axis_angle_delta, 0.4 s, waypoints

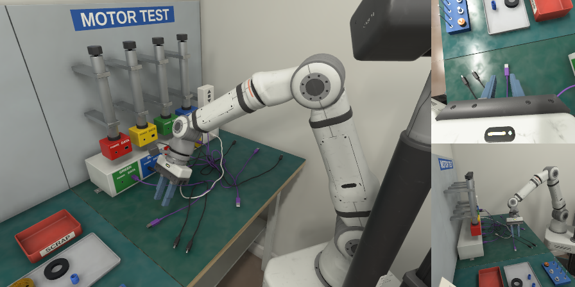R 349 458 91, -23 45 -86, 89 45 0, 30. Base. Camera -269 484 616, 83 -26 -49, -30 -95 0

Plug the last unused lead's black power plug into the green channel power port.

position: -6.6 -1.5 -1.1; rotation: -0.01 0.01 1.00 28.1
base: 0.0 0.0 0.0
